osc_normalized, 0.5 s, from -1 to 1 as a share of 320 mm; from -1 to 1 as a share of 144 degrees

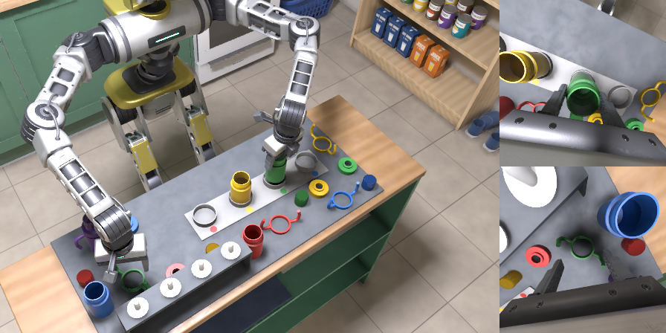R 558 -388 83, 0 0 -100, -43 -90 0, 74. L 508 105 113, -14 -2 -99, -14 99 0, 57. Base. Camera 1141 -494 1185, -48 38 -79, 58 81 4

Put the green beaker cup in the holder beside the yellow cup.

[-0.001, 0.003, -0.165, 0.001, -0.002, 0.002, -0.34, -0.001, 0.002, -0.067, 0.000, 0.000, 0.000, 0.15, 0.000, 0.000, 0.000]
